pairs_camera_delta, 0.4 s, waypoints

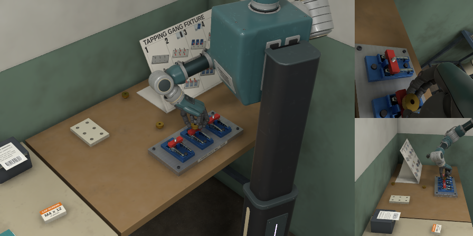R 60 23 1699, 5 78 62, 100 -4 -3, 22, tips 14 30 123, 24 66 125, 6 66 126, -10 40 63, -21 39 56. Base. Camera 1159, 0 -78 -62

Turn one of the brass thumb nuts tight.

position x=+0 y=-2 z=+2 rotation rx=+0.2 ry=+42.0 rz=+33.8 grip=-15 thumb thumb_x=+3 thumb_y=+17 thumb_z=-6 index index_x=-2 index_y=-10 index_z=-3 middle middle_x=+0 middle_y=-11 middle_z=-4 ring ring_x=+0 ring_y=+0 ring_z=-4 little little_x=+0 little_y=+0 little_z=-3 | base forward=+0 left=+0 turn_left=+0.0
